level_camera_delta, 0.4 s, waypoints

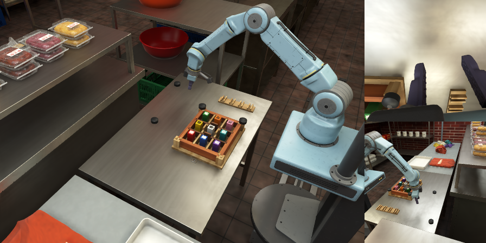R 61 838 1223, -13 99 7, 25 -3 97, 46. Camera 938, 2 66 75, 100 -3 0

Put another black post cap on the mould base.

R440548628503527519500
